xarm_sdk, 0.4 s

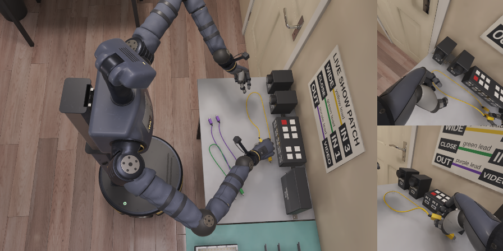R 621 2 898, 15 47 -87, 86 37 36, 0, tips 15 35 124, 17 56 126, 6 43 68, -10 40 60, -21 40 54. L 545 242 965, 35 -70 -62, -54 -69 47, 18, tips 15 -24 125, 15 -70 126, 6 -44 74, -10 -40 66, -22 -39 59. Base. Camera 254 -507 2322, 2 38 -93, 100 2 3
right.set_servo_cartesian([621.0, 2.2, 898.2, 157.7, -20.3, 121.7])
right.set_gripper_position(0)
right.move_thumb(14.7, 35.0, 124.0)
right.move_index(16.9, 56.2, 125.5)
right.move_middle(6.3, 43.5, 67.5)
right.move_ring(-9.8, 39.9, 59.5)
right.move_little(-21.3, 39.7, 54.0)
left.set_servo_cartesian([544.9, 242.4, 964.6, 142.8, -38.4, -13.0])
left.set_gripper_position(156)
left.move_thumb(14.9, -24.3, 124.5)
left.move_index(15.1, -69.9, 125.5)
left.move_middle(6.2, -43.9, 74.3)
left.move_ring(-10.1, -40.0, 66.3)
left.move_little(-21.8, -38.8, 59.3)
base.move(0.0, 0.0, 0.0)

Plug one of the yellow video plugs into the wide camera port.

right.set_servo_cartesian([598.7, 89.3, 914.3, 131.8, -15.2, 146.9])
right.move_thumb(17.7, 52.0, 118.0)
right.move_index(19.2, 39.2, 118.6)
right.move_middle(6.3, 43.5, 64.0)
right.move_ring(-9.8, 40.9, 57.5)
right.move_little(-21.4, 40.9, 51.6)
left.set_servo_cartesian([545.7, 241.4, 964.4, 142.8, -38.4, -13.0])
left.move_thumb(14.7, -24.0, 124.6)
left.move_index(14.3, -70.3, 126.0)
left.move_middle(6.1, -43.8, 73.7)
left.move_ring(-10.2, -40.0, 66.5)
left.move_little(-21.6, -38.9, 59.3)
